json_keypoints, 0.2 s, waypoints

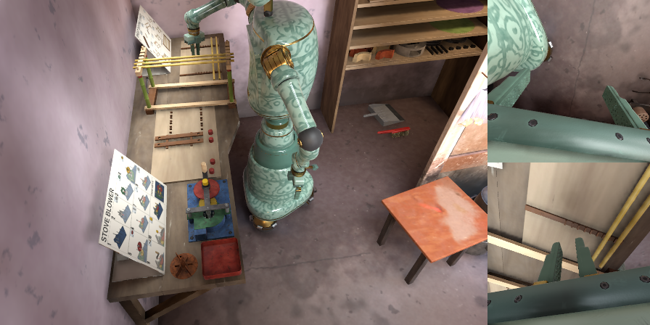R 396 -473 943, 7 10 -99, -86 -50 -11, 21. L -22 361 636, 6 -4 -100, 8 100 -4, 110. Base. Camera 310 1436 2020, -6 -68 -73, -99 13 -4
{"right": {"points": [388.5, -485.7, 1062.0, 414.2, -462.8, 945.2, 378.8, -483.6, 940.7]}, "left": {"points": [-29.1, 366.7, 755.7, -16.8, 426.2, 633.5, -27.0, 296.7, 638.6]}, "base": [0.0, 0.0, 0.000]}

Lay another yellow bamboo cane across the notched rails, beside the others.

{"right": {"points": [364.1, -522.6, 1047.4, 390.0, -506.8, 929.5, 351.8, -522.3, 926.3]}, "left": {"points": [-29.1, 366.7, 755.7, -16.8, 426.2, 633.5, -27.0, 296.7, 638.5]}}
